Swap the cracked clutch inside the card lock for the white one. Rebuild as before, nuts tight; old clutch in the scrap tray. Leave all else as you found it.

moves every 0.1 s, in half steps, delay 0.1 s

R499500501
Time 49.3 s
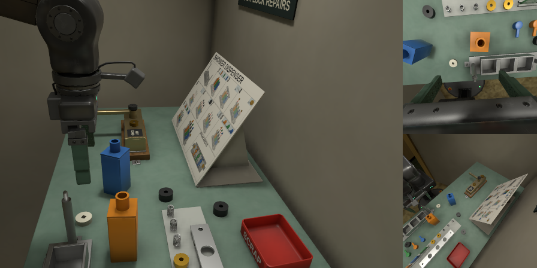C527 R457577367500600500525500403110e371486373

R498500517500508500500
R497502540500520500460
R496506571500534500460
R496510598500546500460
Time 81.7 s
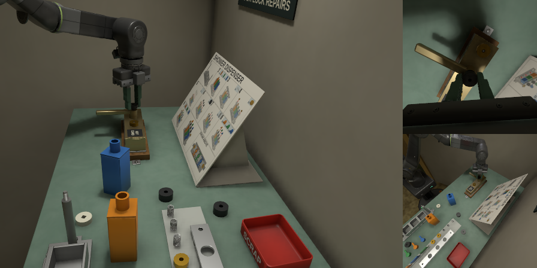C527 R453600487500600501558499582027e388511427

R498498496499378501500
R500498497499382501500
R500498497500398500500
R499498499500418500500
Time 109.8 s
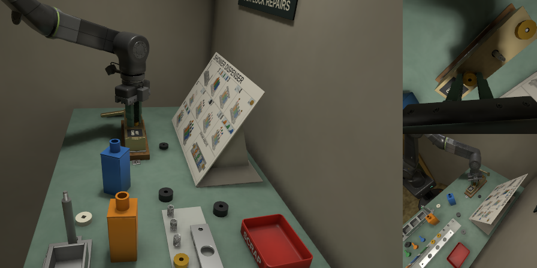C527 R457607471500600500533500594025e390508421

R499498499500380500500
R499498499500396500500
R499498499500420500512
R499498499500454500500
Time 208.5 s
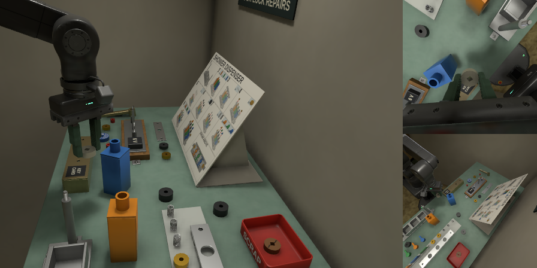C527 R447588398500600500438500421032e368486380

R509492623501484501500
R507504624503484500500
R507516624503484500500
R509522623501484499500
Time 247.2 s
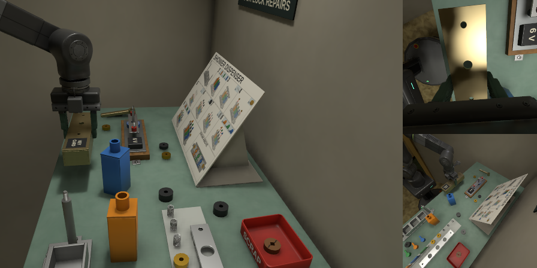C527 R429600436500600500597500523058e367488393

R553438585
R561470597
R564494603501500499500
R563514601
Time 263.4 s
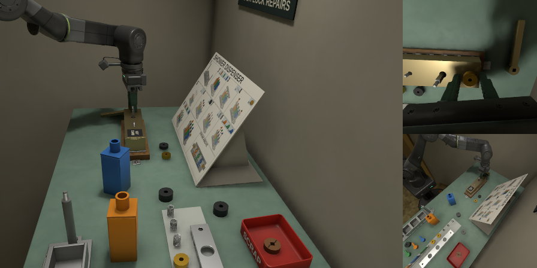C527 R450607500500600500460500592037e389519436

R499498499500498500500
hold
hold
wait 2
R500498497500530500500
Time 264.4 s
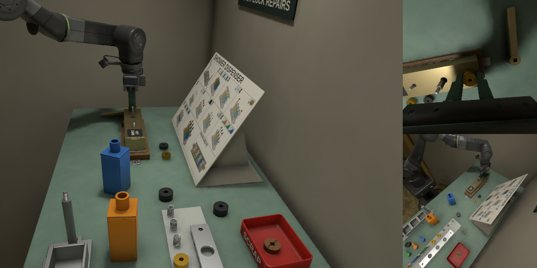C527 R450607500500600500497500600025e389519436

R499498499500622500500
R499498499500622500500
R499498499500622500500
R499498499500622500500
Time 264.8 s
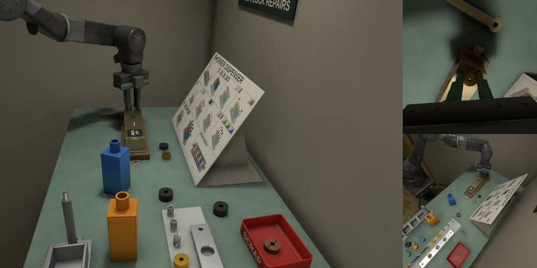C527 R450607500500600500576500565025e389519437

R499498499500622500500
R500498497500624500500
R500498497500624500500
R500498497500622500500
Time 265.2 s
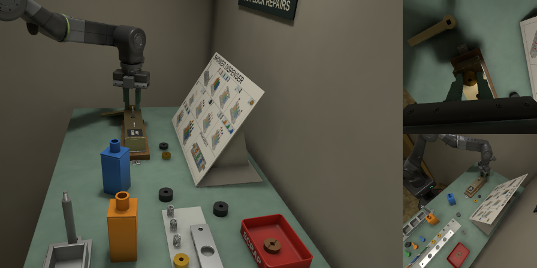C527 R450607500500600500596500470025e389519437

R499498499500622500500
R499498499500622500500
R499498499500622500500
R500498497500622500500
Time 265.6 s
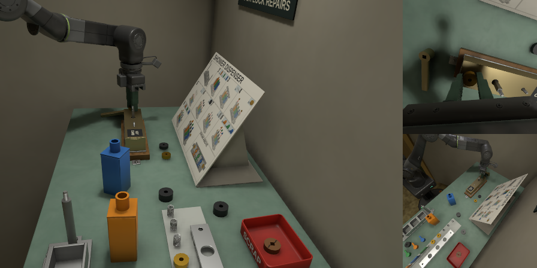C527 R450607500500600500547500412025e389519437

R500498497500622500500
R500498497500624500500
R500498497500624500500
R500498497500622500500
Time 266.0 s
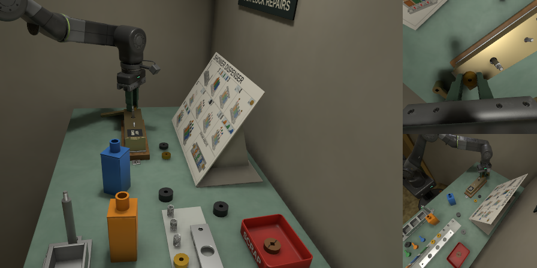C527 R450607500500600500460500408025e389519437

R500498497500622500500
R500498497500622500500
R500498497500620500500
R500498497500604500500
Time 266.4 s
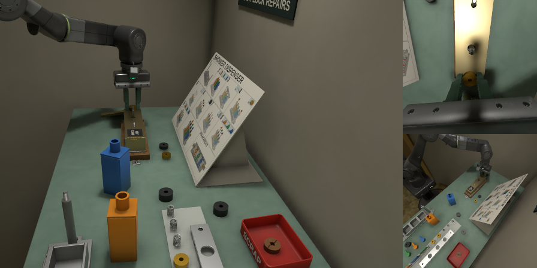C527 R450607500500600500401500485025e389519436

R500498497500582500512
R500498497500546500500
R500498497500516500500
R497498497
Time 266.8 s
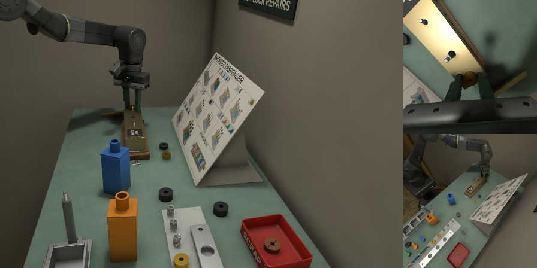C527 R450607500500600501405500533037e389519436

hold
hold
hold
R499498499500470500500
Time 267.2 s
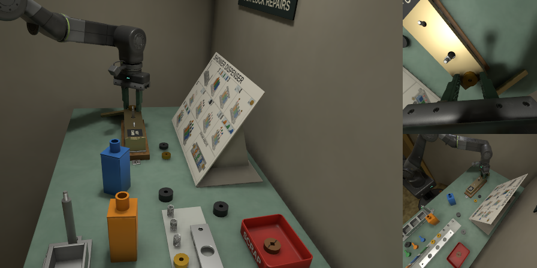C527 R450607500500600500406500534037e389519436

R499498499500436500500
R499498499500406500500
R500498497500388500500
R500498497500380500500
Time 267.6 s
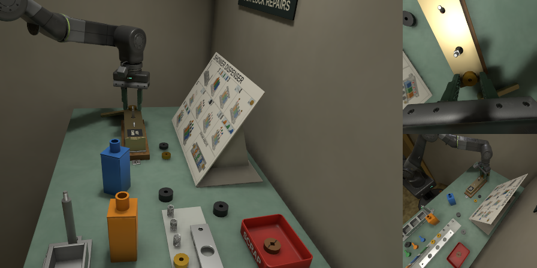C527 R450607500500600500400500493037e389519437

R499498499500378500500
R497498497500378500500
R497498497500378500500
R500496497501378501500
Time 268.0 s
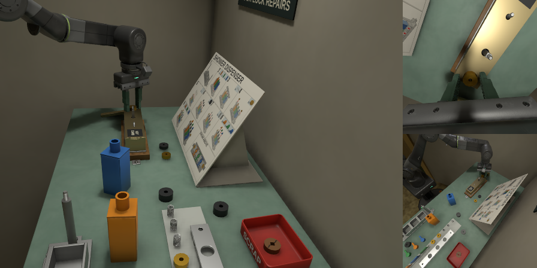C527 R450608500500600500452500412037e389519437

R500498497501376501500
R500498497500376500500
R499498499501378499500
R499498499501378499500
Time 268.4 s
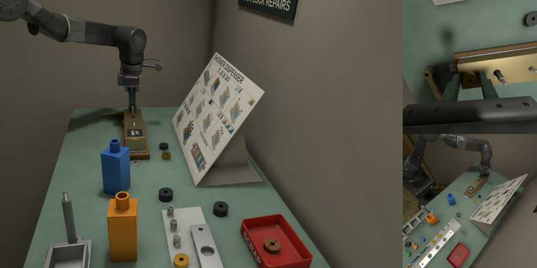C527 R450607500500600500529500404037e389519437

R497498497500378500500
R497498497500378500500
R499498499500378500500
R500498497500378500500
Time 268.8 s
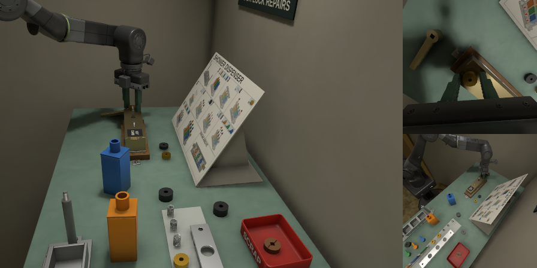C527 R450608500500600500593500463037e389519437

R500498497500378500500
R500498497500378500500
R497496497501378499500
R497498497501378499500
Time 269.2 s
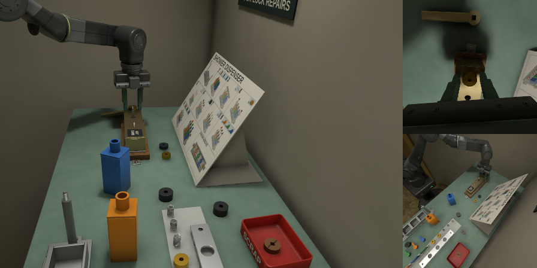C527 R450608500500600500587500549037e389519437

R499498499500378500500
R500498497500378500500
R500498497500380500500
R497496497500396500500
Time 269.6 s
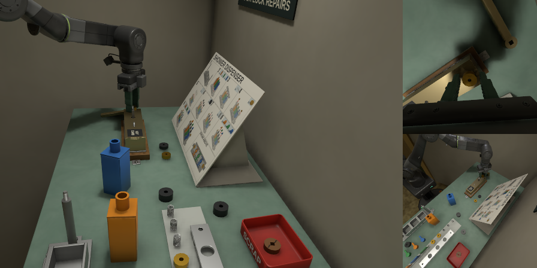C527 R450607500500600500505500600037e389519437

R499498499500420500463
R499498499500454500500
hold
hold
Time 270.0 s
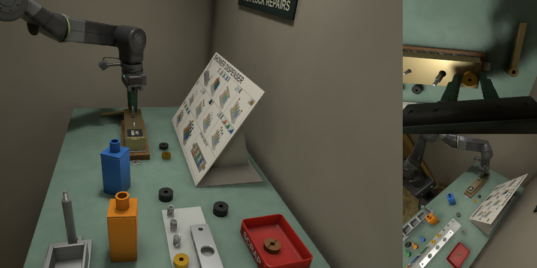C527 R450607500500600500458500591037e389519437

hold
hold
hold
hold
R499498499503530500500
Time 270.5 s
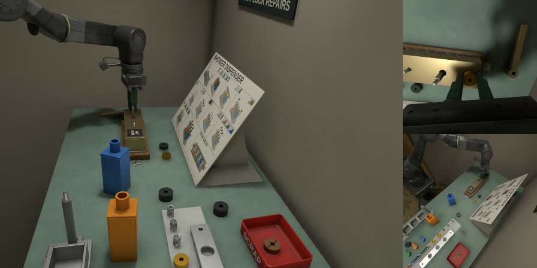C527 R450607500500600500457500591025e389519437

R499498499501564499500
R499498499501594499500
R499498499500612500500
R499498499500620500500
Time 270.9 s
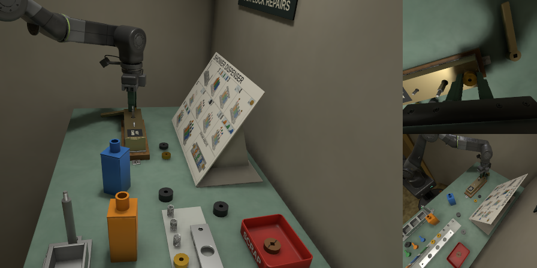C527 R450607500500600500508500600025e389519437

R499498499501622499500
R499498499500622500500
R499498499500622500500
R499498499500622500500
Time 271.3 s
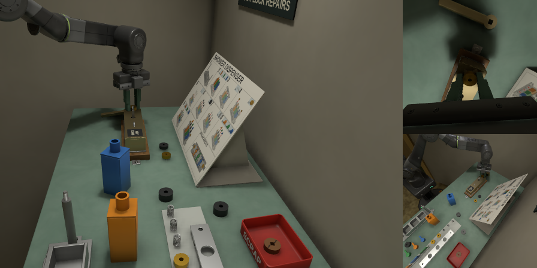C527 R450607500500600500588500547025e389519437

R499498499500622500500
R499498499500622500500
R499498499500622500500
R499498499500622500500
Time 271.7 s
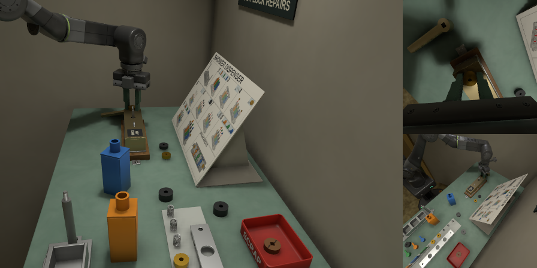C527 R450608500500600501596500471025e389519437

R499498499500622500500
R499498499500624500500
R499498499500624500500
R499498499499622501500
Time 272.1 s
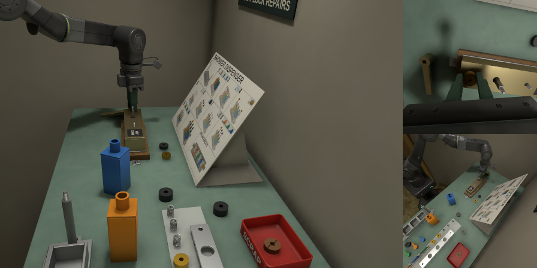C527 R450608500500600501536501407025e389519436

R499498499499622501500
R500498497500622500500
R500498497500622500500
R500498497500622500500
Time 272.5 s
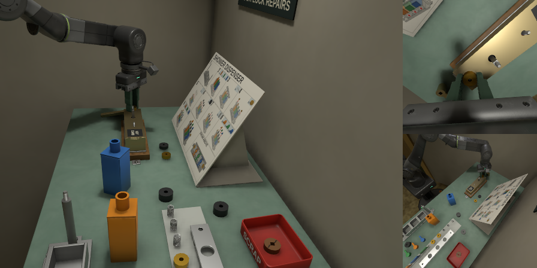C527 R450608500500600501450501413025e389519436

R499498499500622500500
R499498499499622501500
R499498499499620501500
R499498499500604500500
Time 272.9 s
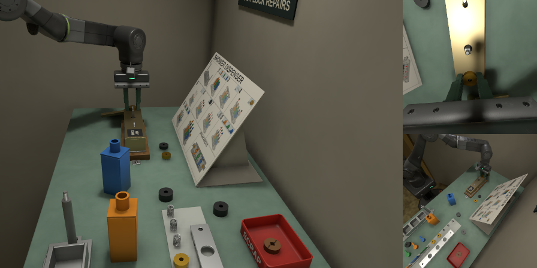C527 R450608500500600500401500485025e389519437

R499498499500582500512
R499498499500546500500
R499498499500516500500
hold
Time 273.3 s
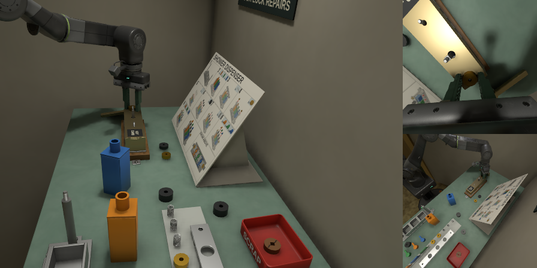C527 R450608500500600500406500534037e389519437

R498498496500500500500
hold
hold
hold
R499498499500472500500
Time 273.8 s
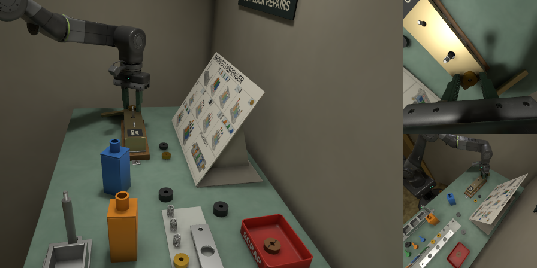C527 R450608500500600500406500534037e389519437

R499498499500440500500
R499498499500412500500
R500498497500396500500
R498498496500388500500
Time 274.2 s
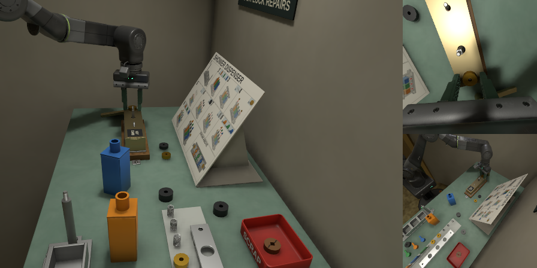C527 R450608500500600500401500486037e389519437

R498498496501386501500
R499498499501386501500
R499498499500386500500
R499498499500386500500
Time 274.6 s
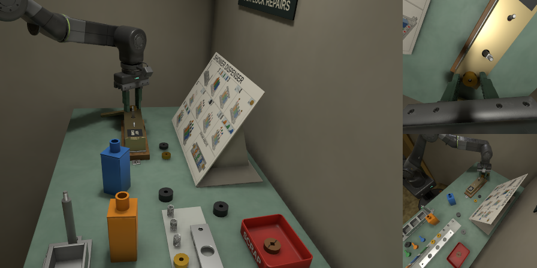C527 R450608500500600500453500412037e389519437

R499496499500386500500
R500498497500386500500
R498498496500386500500
R498498496500386500500
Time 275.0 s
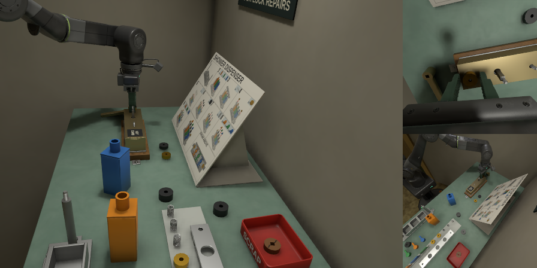C527 R450608500500600500524500403037e389519437

R499498499500386500500
R499498499501386501500
R499498499501386501500
R500496497501386499500
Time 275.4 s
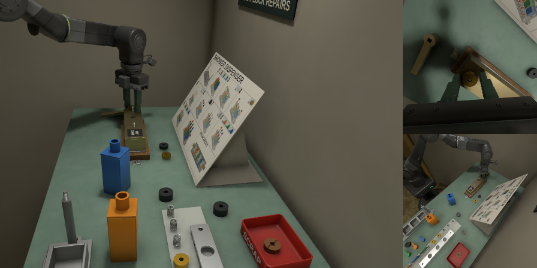C527 R450608500499600500593501463037e389519437

R499498499501386499500
R497498497500386500500
R498498496500386500500
R500498497500386500500
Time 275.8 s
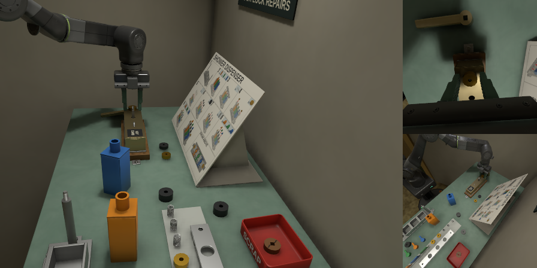C527 R450608500500600500594500534037e389519437

R499498499500388500500
R499498499500404500500
R499498499501424499463
R500498497501456499500
